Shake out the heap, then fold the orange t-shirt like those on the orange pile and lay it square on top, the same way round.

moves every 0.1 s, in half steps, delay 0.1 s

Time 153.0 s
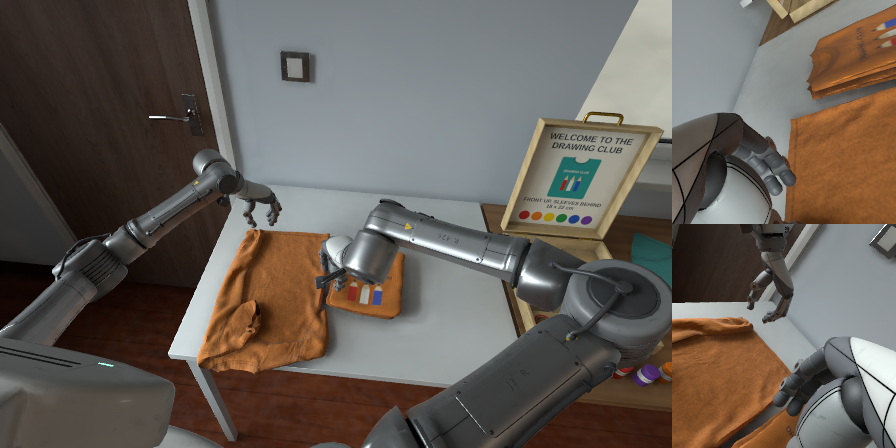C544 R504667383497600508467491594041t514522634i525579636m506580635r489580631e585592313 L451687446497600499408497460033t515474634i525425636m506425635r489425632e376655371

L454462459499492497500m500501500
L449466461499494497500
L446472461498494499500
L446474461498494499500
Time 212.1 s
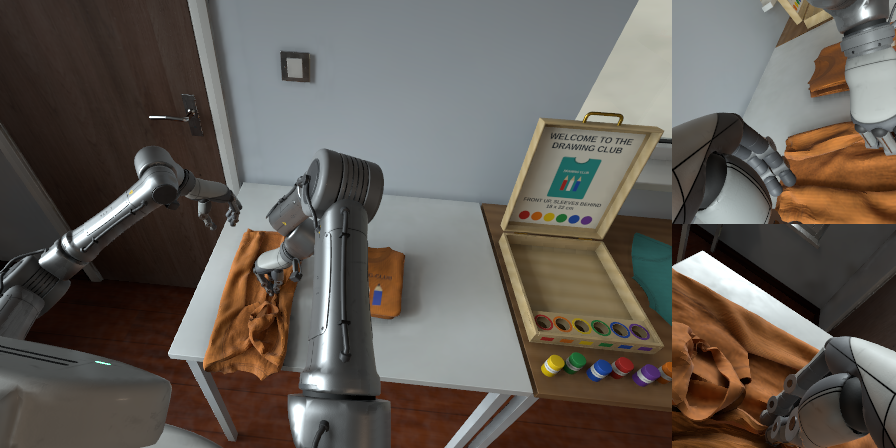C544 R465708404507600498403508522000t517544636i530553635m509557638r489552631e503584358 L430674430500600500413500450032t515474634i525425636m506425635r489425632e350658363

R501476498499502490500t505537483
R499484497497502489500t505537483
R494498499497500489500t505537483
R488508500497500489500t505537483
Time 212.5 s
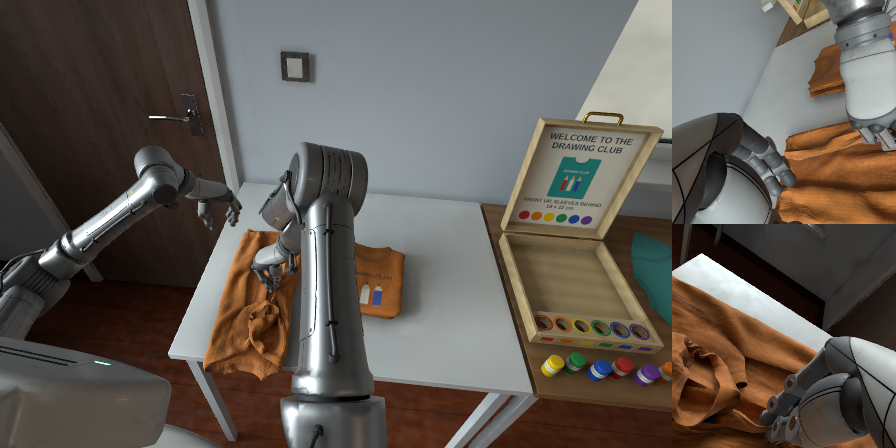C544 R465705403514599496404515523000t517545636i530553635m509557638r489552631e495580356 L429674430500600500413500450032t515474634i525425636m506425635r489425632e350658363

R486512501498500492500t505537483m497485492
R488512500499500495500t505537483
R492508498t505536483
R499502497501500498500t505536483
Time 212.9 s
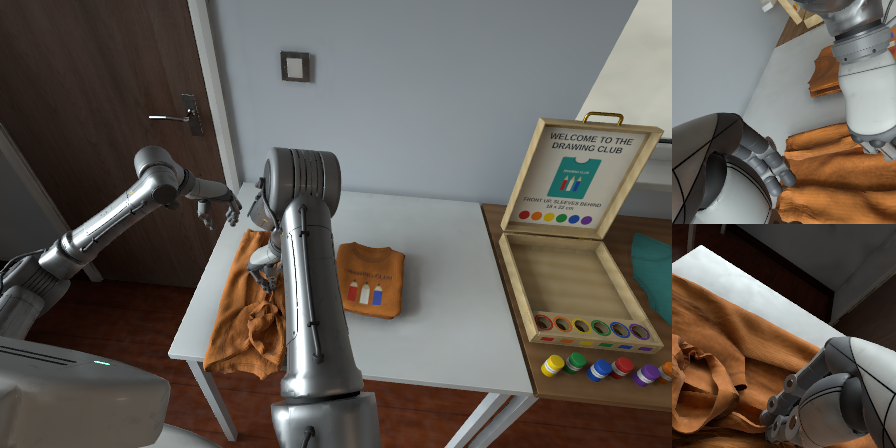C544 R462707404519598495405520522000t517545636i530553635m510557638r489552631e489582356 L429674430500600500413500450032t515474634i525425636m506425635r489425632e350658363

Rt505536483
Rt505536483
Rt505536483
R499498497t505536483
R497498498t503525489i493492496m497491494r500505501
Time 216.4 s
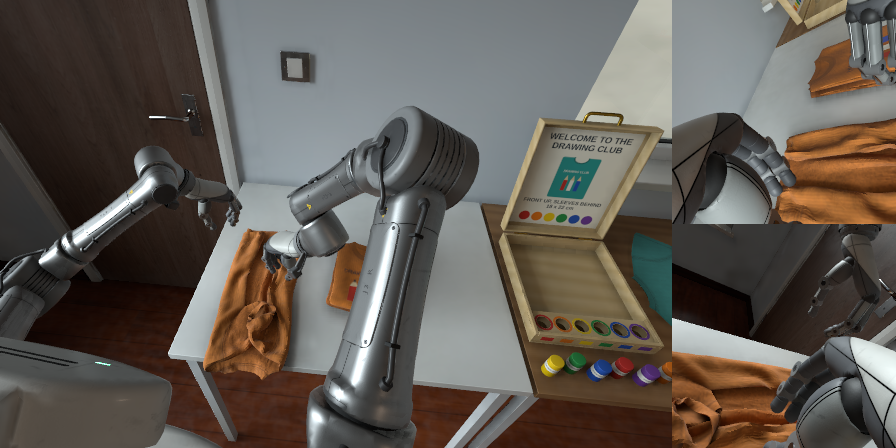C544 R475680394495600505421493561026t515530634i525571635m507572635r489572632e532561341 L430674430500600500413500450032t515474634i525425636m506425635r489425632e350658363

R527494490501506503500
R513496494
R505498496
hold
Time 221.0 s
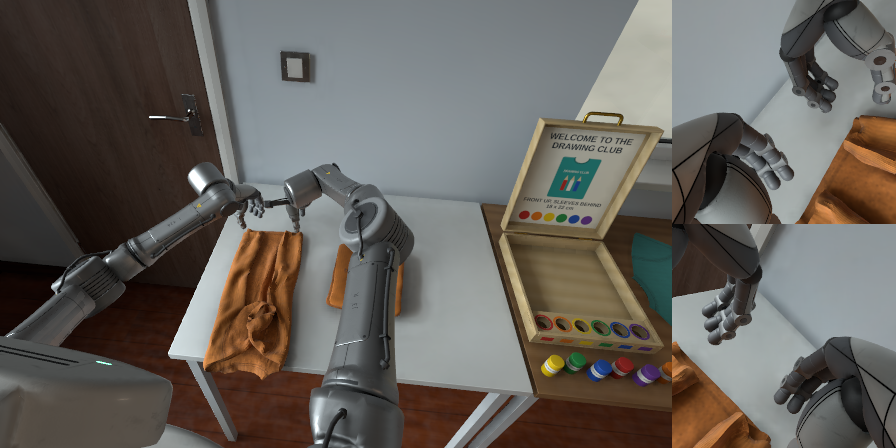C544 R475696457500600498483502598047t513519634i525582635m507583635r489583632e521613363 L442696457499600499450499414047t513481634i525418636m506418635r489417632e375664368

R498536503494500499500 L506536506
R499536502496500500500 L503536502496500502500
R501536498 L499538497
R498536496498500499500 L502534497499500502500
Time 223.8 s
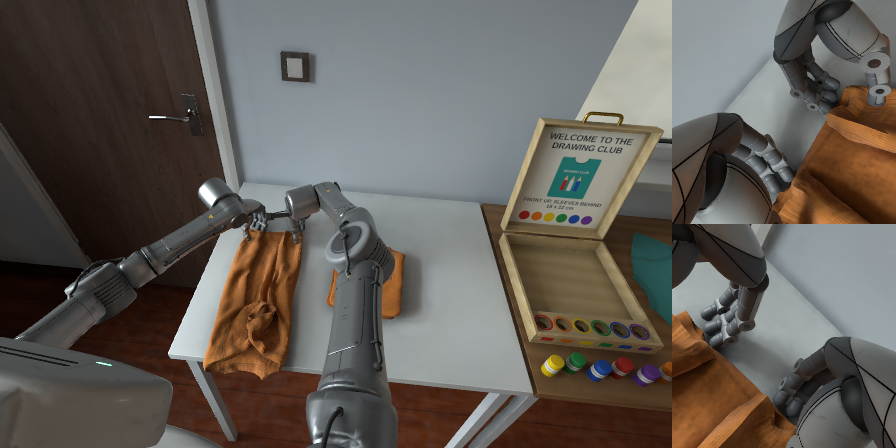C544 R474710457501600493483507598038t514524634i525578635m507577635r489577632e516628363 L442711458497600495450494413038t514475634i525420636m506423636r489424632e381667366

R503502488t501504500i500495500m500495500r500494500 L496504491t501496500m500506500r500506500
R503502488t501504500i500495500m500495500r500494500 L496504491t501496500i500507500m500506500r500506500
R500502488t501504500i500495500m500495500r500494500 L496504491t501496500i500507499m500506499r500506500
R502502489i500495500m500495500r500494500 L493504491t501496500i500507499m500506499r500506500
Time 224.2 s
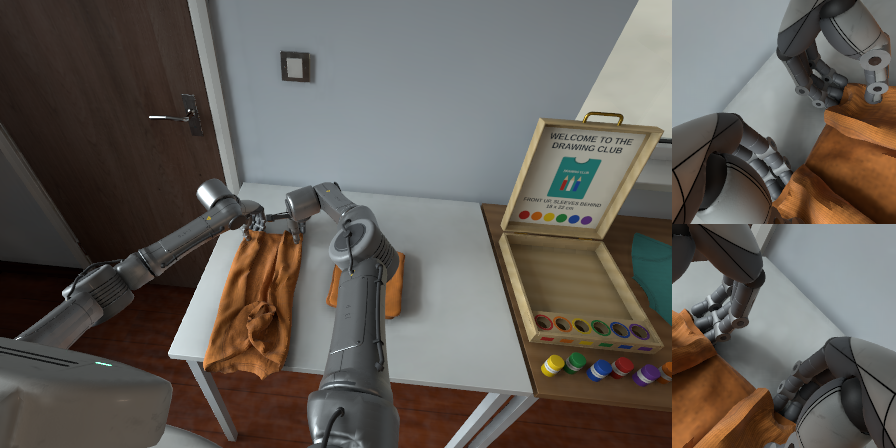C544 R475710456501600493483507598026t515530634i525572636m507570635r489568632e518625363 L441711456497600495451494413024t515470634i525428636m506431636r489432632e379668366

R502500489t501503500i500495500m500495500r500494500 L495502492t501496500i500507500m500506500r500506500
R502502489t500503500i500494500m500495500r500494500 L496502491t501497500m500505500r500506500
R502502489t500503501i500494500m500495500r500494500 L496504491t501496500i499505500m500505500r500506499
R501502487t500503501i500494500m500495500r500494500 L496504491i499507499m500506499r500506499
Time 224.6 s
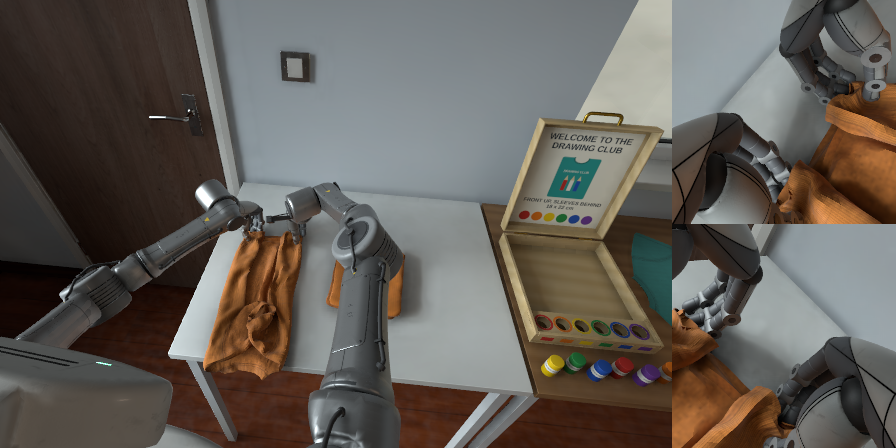C544 R475710454501600493483507598016t516534634i525566636m507565635r489561632e519624363 L441711455497600495450494413012t516464634i525435636m506438635r489440632e378669365

R501502487t501504501i500494500m500494500r500494499 L496504491t501497501i500507500m500505500r500506500
R502502489t501505500i500493500m500494500r500494499 L495504492t501496501i500506500m500505500
R503502490t501506500i500493499m500493499 L495504492t501496500i500507499m500505499r500504500
Rt501506500i499492499m500492499r500497500 Lt501494499i499508498m500507499
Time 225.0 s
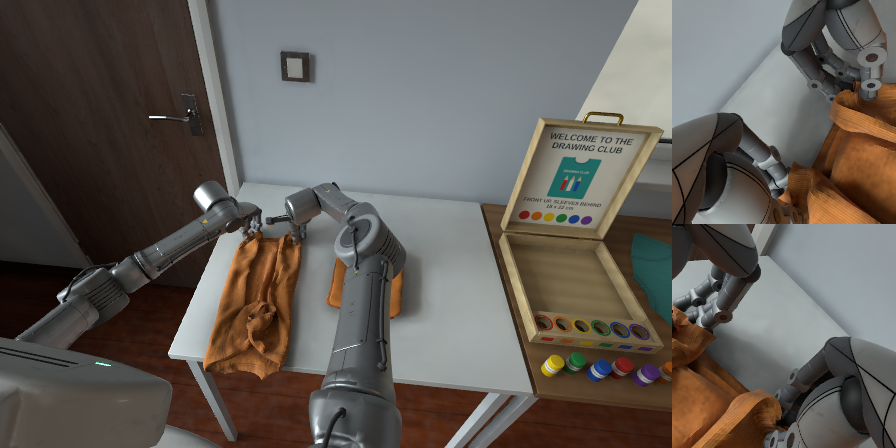C544 R475710453501600493483507598007t516538635i525561636m507561637r489554631e520623363 L440711454497600495450494413004t517461635i525440636m506442636r489446632e377669365

Rt501506500i499492499m500492499 Lt501493499i499508498m500507499
Rt501504499i499494498m499496498 Lt501491498i498506498m500504498
Rt502517495i497489496m499492496 L498504496t502478492i497512495m499508495
Rt504529489i496483494m499488494 Lt504467486i495519492m499511493
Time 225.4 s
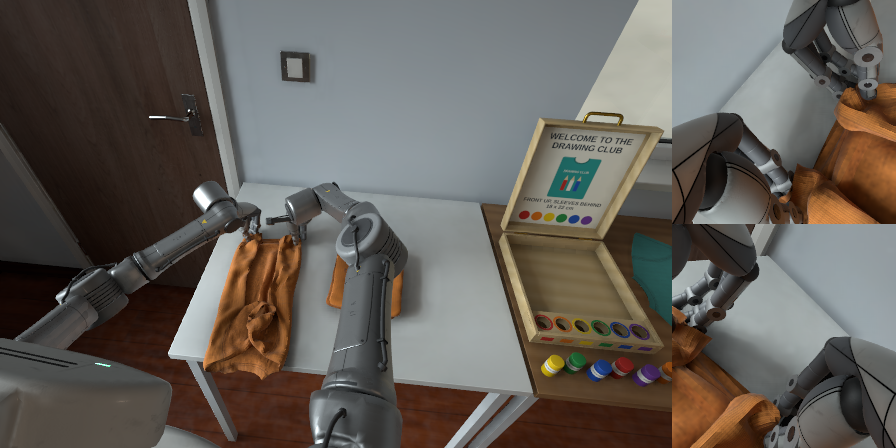C544 R475710452501600493483507598002t517539636i526557636m507558637r489551631e520622363 L440710454497600495450494413001t517460635i525444636m507443637r489448631e376670365

Rt505536484i494478491m499486493 Lt504465484i495520491m499512493
Rt505536484 Lt504467484m499512494
Rt505536483 Lt504468485i493517492
Rt505536483 Lt504468485i493517492
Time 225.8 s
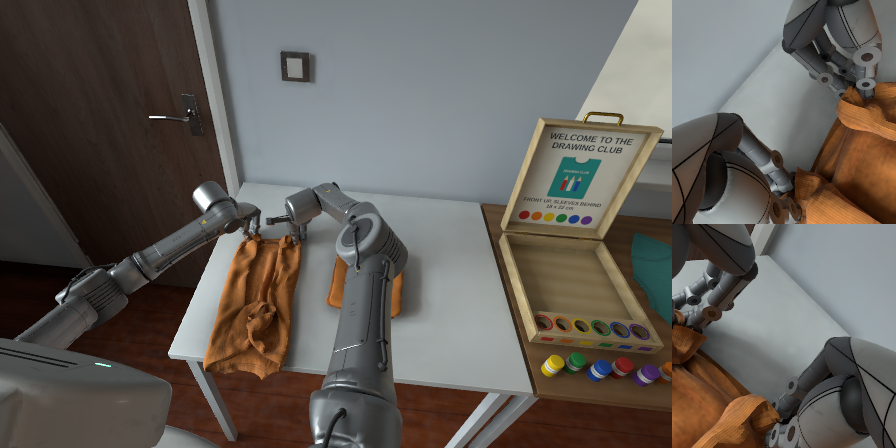C544 R475710452501600493483507598000t517541635i527554636m507558637r489551631e520622363 L440710453497600495450494413000t517457634i528446636m508444636r489448631e376670364

Rt505536483 Lt504468485i494518491
Rt505536483 L498504499t504468485i497520491
Rt505536483 Lt504468485
Rt505536483 Lt504469485i494518492
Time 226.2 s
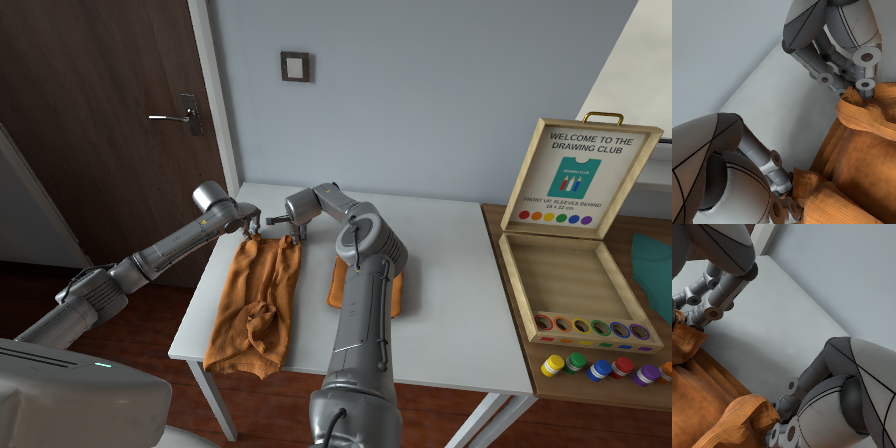C544 R475710452501600493483507598000t517541635i527555636m507558637r489551631e520622363 L440710454497600495450494413000t517457634i526445636m508444636r489448631e376670364

R500500496t505536483 L498500499t504468485
R500492496502500501500t505536483 L497492498t504468485
R501482494t505536483 L496478495499500497500t504468485
R501468491503500502500t505536484 L497462494500502496500t504468485
R501454487503500502500t505535484m499486493 L498450487502502497500t504468485
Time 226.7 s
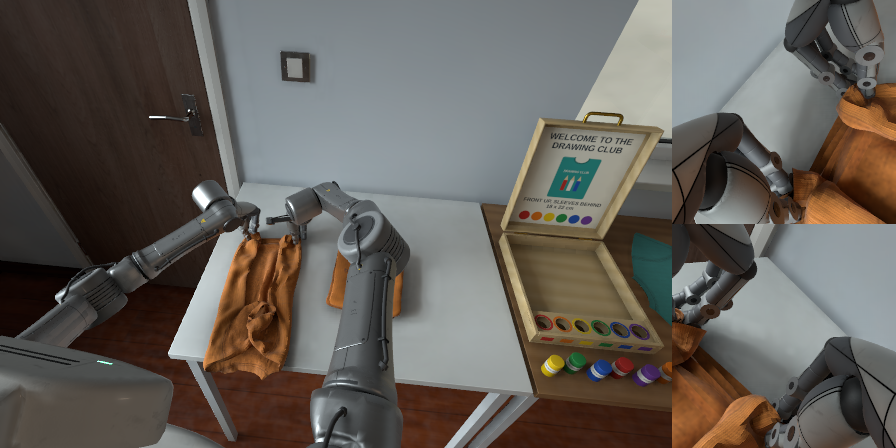C544 R475708452501600493483507598000t517541635i527554636m507557637r489551631e522618363 L439708453498600494450494413000t517457634i526446636m508444636r489448631e375669365

R501444482503500502500t505535484 L498444483504500498500t504468485
R500442477504500500500t505535484 L497444477504500498500t504468485
R500444472505500499500t505536484 L497444473503500499500t504468485
R498446468505500499500t505536484m496485493 L499446467504500500500t504468485
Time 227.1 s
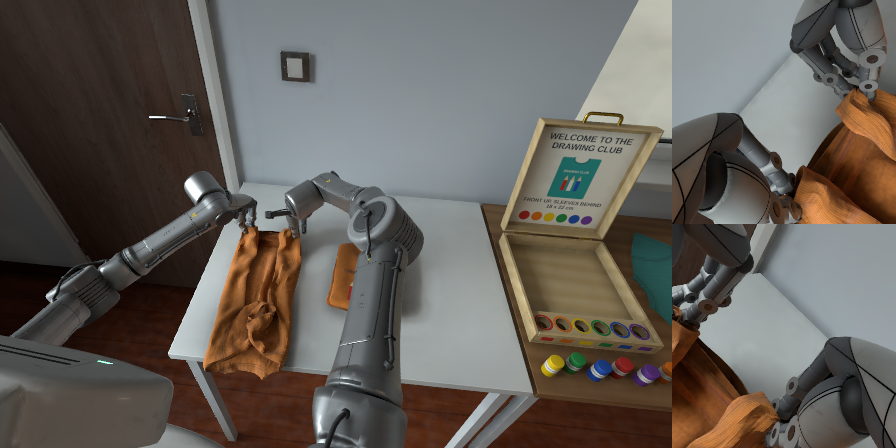C544 R475697449500600497483503598000t517541635i527554636m510557637r489551631e526606361 L439697450500600497450497414000t517457634i526446636m508444636r489448631e370668365

R498448464504500500500t505535484 L500448465504500500500t504468485
R498448460504500500500t505536483 L499452462505500499500t504468485
R498452457505500499500t505536483i493480491 L498454460505500499500t504468485
R499454455505500499500t505536483e494436483 L499456455506500501500t504468485
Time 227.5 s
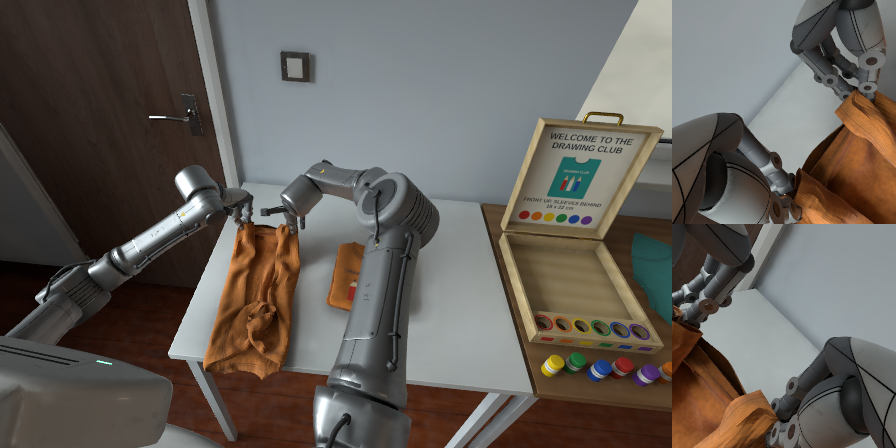C544 R475687442500600501483499599000t517542635i527554636m510557638r489551631e528591357 L439687443500600501450501413000t517457634i526446636m508444636r489448631e366668363

R498456452505500499500t505536483e493436480 L500456453506500501500t504468485
R499458451505500499500t505536483 L499460451507500500500t504468485
R498464448505500499500t505536483 L499464451505502499500t504468485
R500468449505500499500t505536483e509464480 L498468452504500500500t504468485
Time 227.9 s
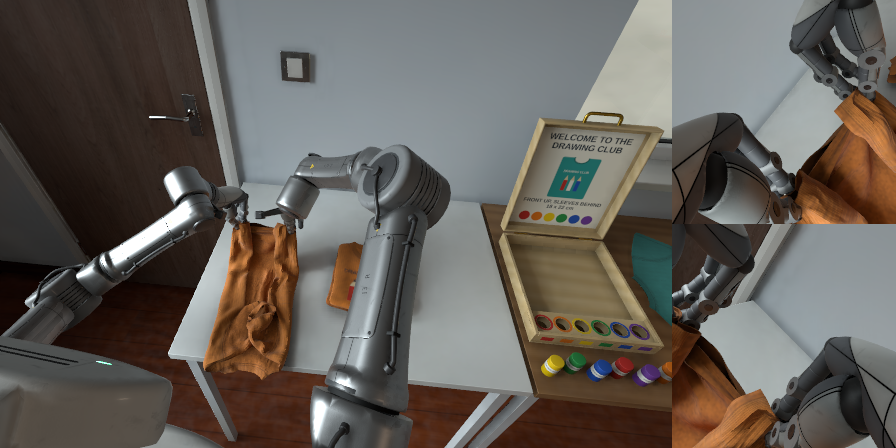C544 R475678433501600506483494598000t517542635i526555636m510557638r489551631e526576352 L438679434501600506450506414000t517457634i526446636m508444636r489448631e361669361

R500472453504500500500t505536483e519478483 L499470455504500500500t504468485
R502478462504500500500t505536483e514484488 L502478462504500500500t504468485
R499486469t505536483 L501486470t504468485
R498492480t505536483 L499492481t504468485
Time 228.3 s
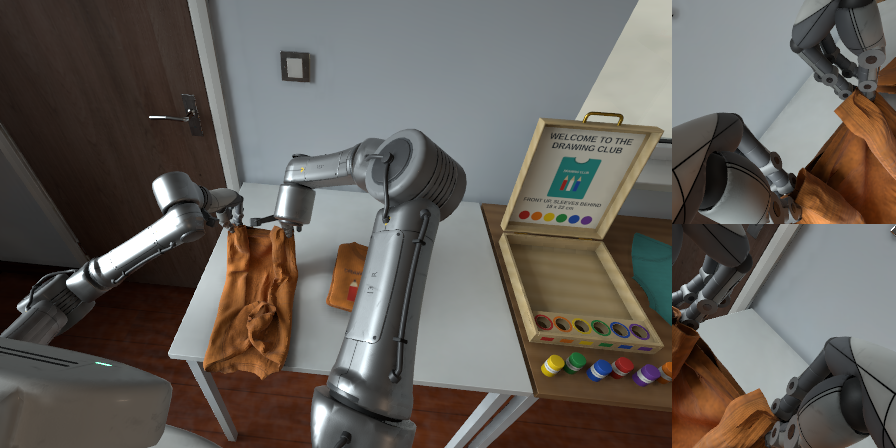C544 R474673424500599511483490598000t517542635i526555636m510557638r489551631e529571348 L438673426501599510450509414000t517457635i526446636m508444636r489448631e359670360

Rt505536483 L498494492500500500500t504468485
Rt505536483 Lt504468485
Rt505536483 L501498498t504468485
Rt505536483 Lt504468485
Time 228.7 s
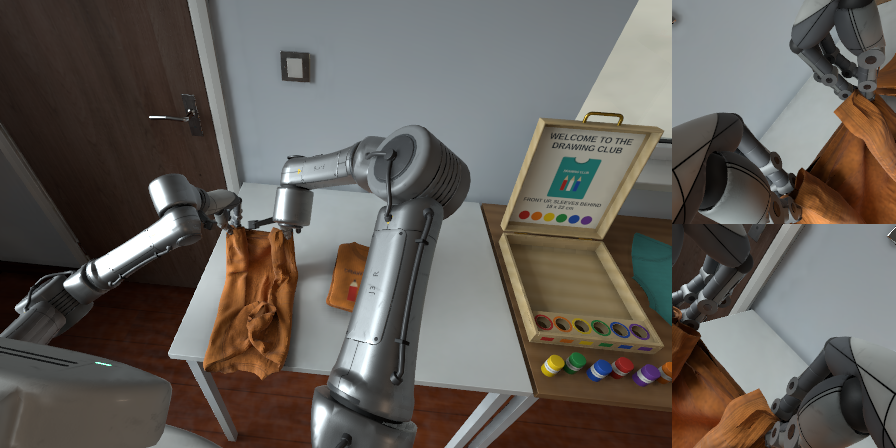C544 R474673423501599510483490598000t517542635i526555636m510557638r489551631e529570348 L438673424501599510450509414000t517457635i526446636m508444636r489448631e359670360

R500498496t505536483 Lt504468485
Rt505536483 L501498498t504468485
Rt505536483 Lt504468485
Rt505536483 L504498498t504468485
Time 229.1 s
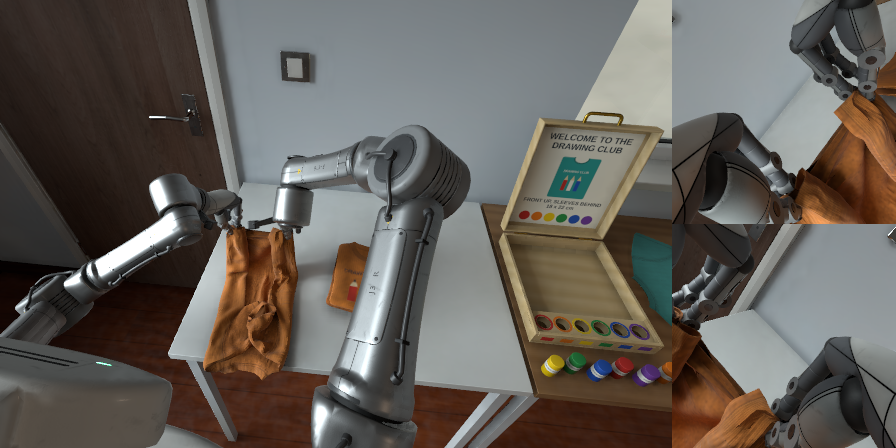C544 R474673423501599510483490598000t517542635i526555636m510557638r489551631e529570348 L438673424501599510450509414000t517457635i526446636m508444636r489448631e359670360

Rt505536483 Lt504468485
Rt505536483 L501498498t504468485
Rt505536483 Lt504468485
Rt505536483 Lt504468485
Rt505536483 Lt504468485
Rt505536483 Lt504468485
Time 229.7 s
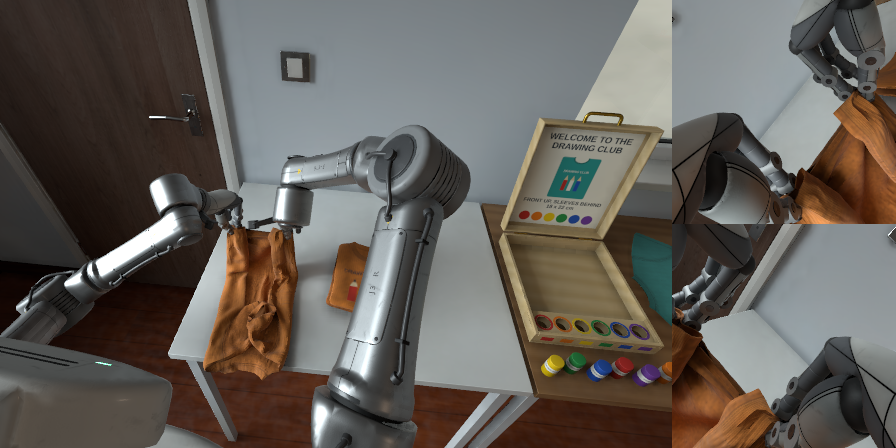C544 R474673423501599510483490598000t517542635i526555636m510557638r489551631e529570348 L438673424501599510450509414000t517456635i526446636m508444636r489448631e359670360

Rt505536483 Lt504468485
Rt505536483 Lt504468485
Rt505536483 Lt504468485
Rt505536483 Lt504468485
Rt505536483 Lt504468485
Rt505536483 Lt504468485
Rt505536483 Lt504468485
Rt505536483 Lt504468485
Rt505536483 Lt504468485
Rt505536483 Lt504468485
Rt505536483 Lt504468485
Rt505536483 Lt504468485
Rt505536483 Lt504468485
Rt505536483 Lt504468485
Rt505536483 Lt504468485
Rt505536483 Lt504468485
Rt505536483 Lt504468485
Rt505536483 Lt504468485
Rt505536483 Lt504468485
Rt505536483 Lt504468485
Rt505536483 Lt504468485
Rt505536483 Lt504468485
Rt505536483 Lt504468485
Rt505536483 Lt504468485
Rt505536483 Lt504468485
Rt505536483 Lt504468485
Rt505536483 Lt504468485
Rt505536483 Lt504468485
Rt505536483 Lt504468485
Rt505536483 Lt504468485
Rt505536483 Lt504468485
Rt505536483 Lt504468485
Rt505536483 Lt504468485
Rt505536483 Lt504468485
Rt505536483 Lt504468485
Rt505536483 Lt504468485
Rt505536483 Lt504468485
Rt505536483 Lt504468485
R501498498t505536483 Lt504468485
Rt505536483 L500498500t504468485 B499500500
R501498503t505536483 L501498503t504468485 B498500500
R501498505t505536483 L501496505t504468485 B496500500
R502498508t505536483 L502496508t504468485 B494500500
R501498510t505536483 L501498510t504468485 B493500500
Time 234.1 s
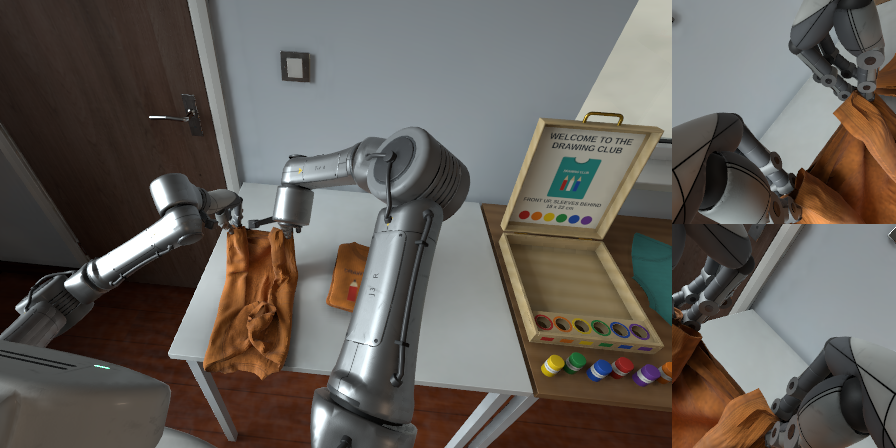C544 R474673423501600510483490598000t517542635i526555636m510557638r489551631e529570347 L438673425501600510450509414000t517456635i526446636m508444636r489448631e359670360

R502498513t505536483 L502498513t504468485 B492500500
R503498515t505536483 L502498517t504468485 B490499500
R503500518t505536483 L502498520t504468485 B489499500
R502498520t505536483 L504496521t504468485 B488499500
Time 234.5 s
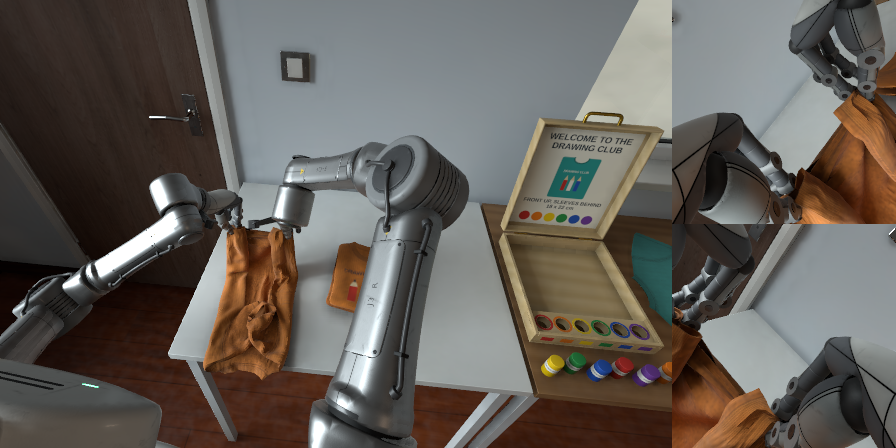C544 R474673423501600510483490598000t517542635i526555636m510557638r489551631e528572345 L438673425501600510450509414000t517456635i526446636m508444636r489448631e360669357

R503498523t505536483 L505496524t504468485 B487500500
R504498525t505536483 L504500525t504468485 B486500500
R504498528t505536483 L503498527t504468485 B485500500
R504498528t505536483 L502496529t504468485 B484499500
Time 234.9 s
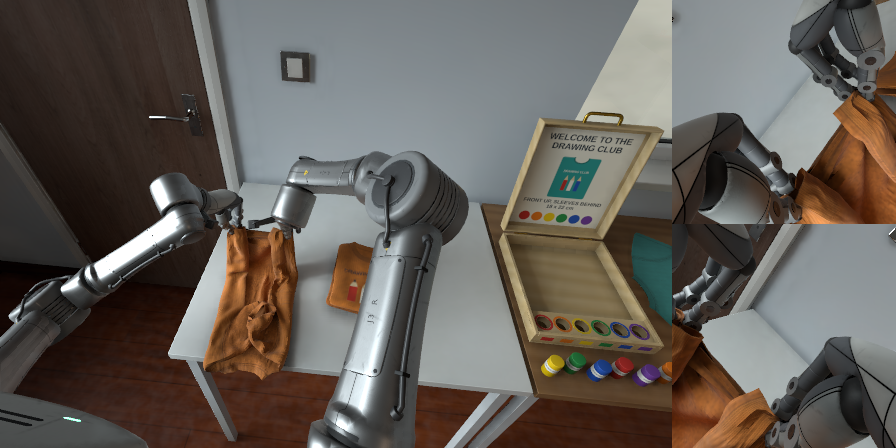C544 R474673423501600510483490598000t517542635i526555636m510557638r489551631e528575341 L438673425501600510450509414000t517456635i526446636m508444636r489448631e362667354

R504498528t505536483 L503496530t504468485 B484499500
R503498530t505536483 L503498530t504468485 B484499500
R502498532t505536483 L502498532t504468485 B483500500
R502500532t505536483 L501498533t504468485 B482500500
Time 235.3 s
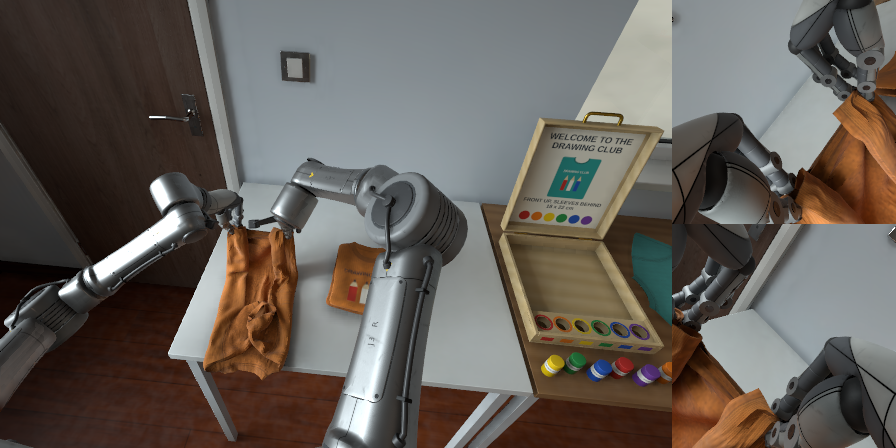C544 R474673423501600510483491598000t517542635i526555636m510557638r489551631e528582336 L438673425500600510450509414000t517456635i526446636m508444636r489448631e364664348

R502498532t505536483 L502496532t504468485 B482499500
R503498530t505536483 L503498530t504468485 B482499501
R505498531t505536483 L507498532t504468485 B483499501
R505498531t505536483 L504498533t504468485 B483500500
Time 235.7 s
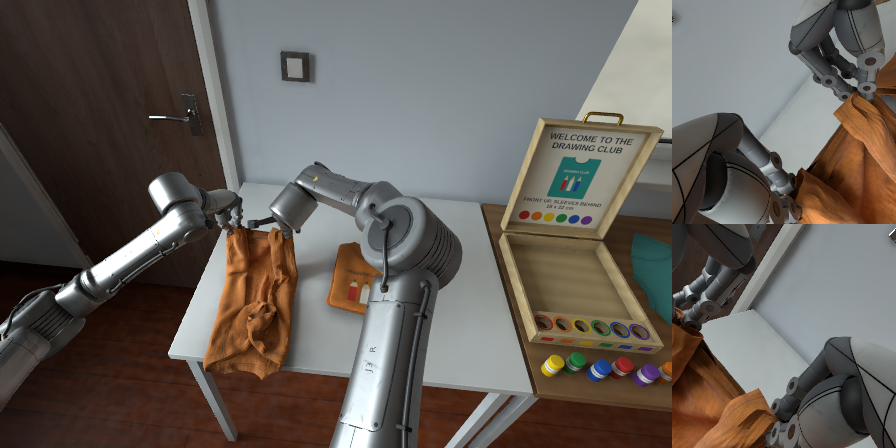C544 R474673423501600510483491598000t517542635i526555636m510557638r489551631e527588331 L438673424501600510450509414000t517456635i526446636m508444636r489448631e367661342

R502498532t505536483 L502496532t504468485 B483500500
R503498530t505536483 L502496529t504468485 B483500500
R502496529t505536483 L501498526t504468485 B484499500
R504498525t505536483 L503498527t504468485 B485499500
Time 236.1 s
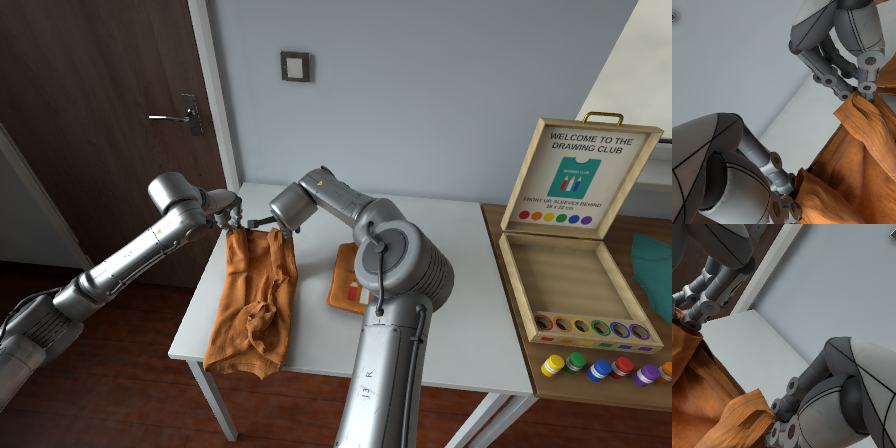C544 R474672423501600510483491598000t517542635i526555636m510557638r489551631e525593327 L438673424501600510450509414000t517456635i526446636m508444636r489448631e369659339

R504498525t505536483 L504498525t504468485 B486499500
R503500523t505536483 L503498523t504468485 B487499500
R501498522t505536483 L501496522t504468485 B488500500
R502498517t505536483 L502496520t504468485 B489500500
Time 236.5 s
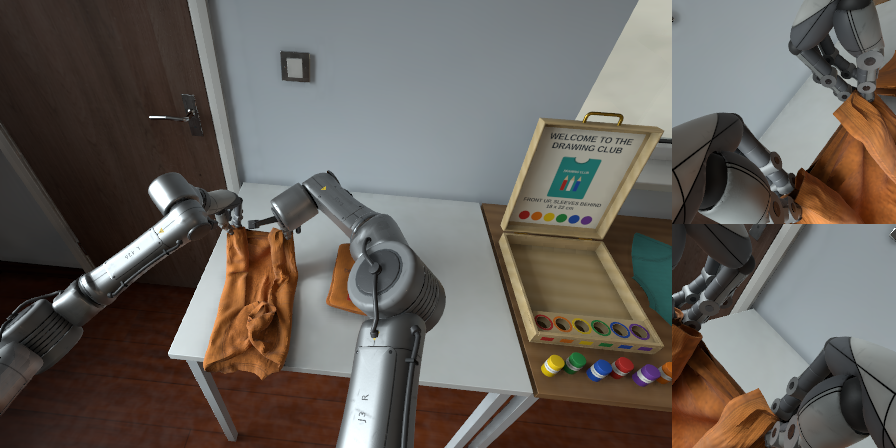C544 R474673423501600510483490598000t517542635i526555636m510557638r489551631e523599322 L438673424501600510450509414000t517456635i526446636m508444636r489448631e372655334

R503498515t505536483 L502498517t504468485 B490500500
R501498514t505536483 L502498513t504468485 B491499500
R503498511t505536483 L503498511t504468485 B493500500
R500498507t505536483 L502498508t504468485 B494500500
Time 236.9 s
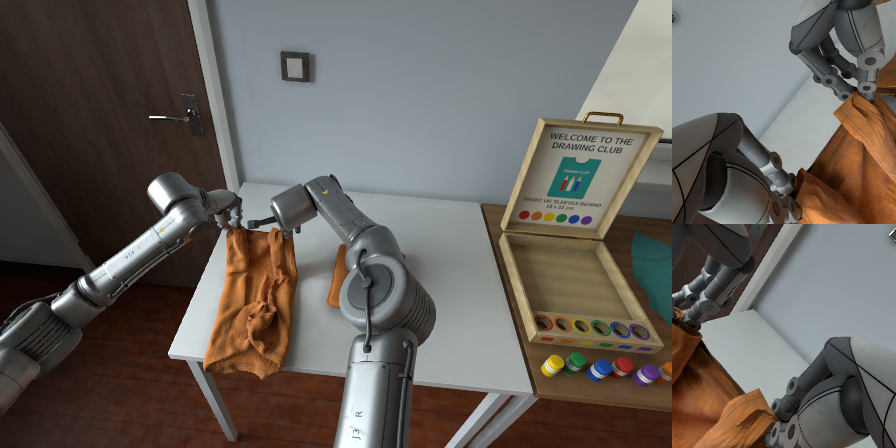C544 R474673423501600510483490598000t517542635i526555636m510557638r489551631e521602320 L438673424501600510450509414000t517456635i526446636m508444636r489448631e374653332

R500496504t505536483 L500498507t504468485 B496500500
R499498502t505536483 Lt504468485 B497500500
Rt505536483 Lt504468485
Rt505536483 Lt504468485
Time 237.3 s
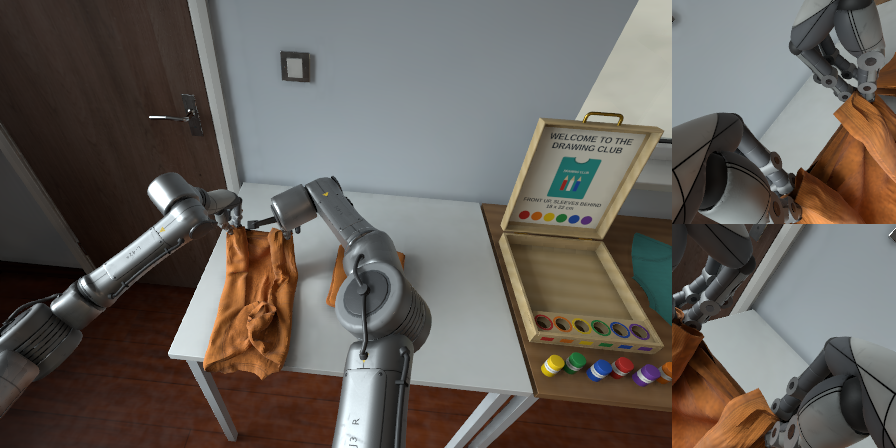C544 R474673423501599510483490598000t517542635i526555636m510557638r489551631e519604319 L438673424501600510450509414000t517456635i526446636m508444636r489448631e375652330

Rt505536483 Lt504468485
Rt505536483 Lt504468485
Rt505536483 Lt504468485
Rt505536483 Lt504468485
Rt505536483 Lt504468485
Rt505536483 Lt504468485
Rt505536483 Lt504468485
Rt505536483 Lt504468485
Rt505536483 Lt504468485
Rt505536483 Lt504468485
Rt505536483 Lt504468485
Rt505536483 Lt504468485
Rt505536483 Lt504468485
Rt505536483 Lt504468485
Rt505536483 Lt504468485
Rt505536483 Lt504468485
Rt505536483 Lt504468485
Rt505536483 Lt504468485
Rt505536483 Lt504468485
Rt505536483 Lt504468485
Rt505536483 Lt504468485
Rt505536483 Lt504468485
Rt505536483 Lt504468485
Rt505536483 Lt504468485
Rt505536483 Lt504468485
Rt505536483 Lt504468485
Rt505536483 Lt504468485
Rt505536483 Lt504468485
Rt505536483 Lt504468485
Rt505536483 Lt504468485
Rt505536483 Lt504468485
Rt505536483 Lt504468485
Rt505536483 Lt504468485
Rt505536483 Lt504468485
Rt505536483 Lt504468485
Rt505536483 Lt504468485
Rt505536483 Lt504468485
Rt505536483 Lt504468485
Rt505536483 Lt504468485
Rt505536483 Lt504468485
Rt505536483 Lt504468485
Rt505536483 Lt504468485
Rt505536483 Lt504468485
Rt505536483 Lt504468485
Rt505536483 Lt504468485
Rt505536483 Lt504468485
Rt505536483 Lt504468485
Rt505536483 Lt504468485
Rt505536483 Lt504468485
Rt505536483 Lt504468485
Rt505536483 Lt504468485
Rt505536483 Lt504468485
R501494491t505536483 L500494493t504468485
R499490486t505536483 L499490486t504468485
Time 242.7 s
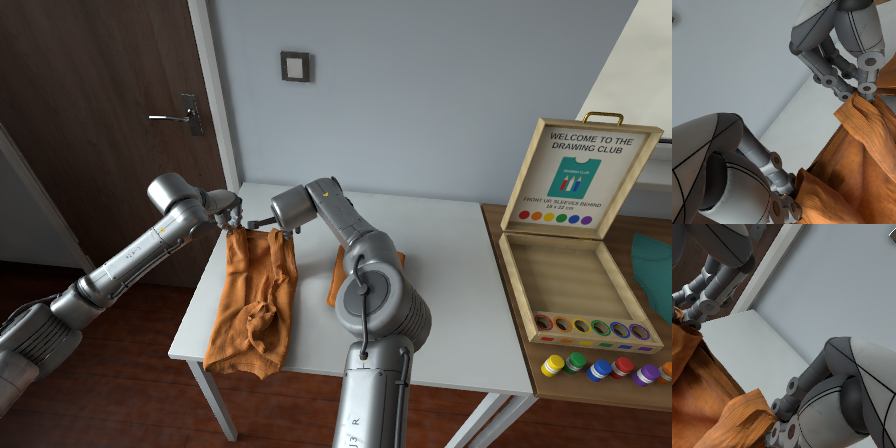C544 R474673423501599510483490598000t517542635i526555636m510557638r489551631e520604319 L438672424501599510450509414000t517456635i526446636m508444636r489448631e375653330

R500484477503500499500t505536483 L498484476503500499500t504468485
R500480465504500500500t505536483 L500480465504500500500t504468485
R500476453505500499500t505536483 L500480456504500500500t504468485
R499476446505500499500t505536483 L500478449505500499500t504468485
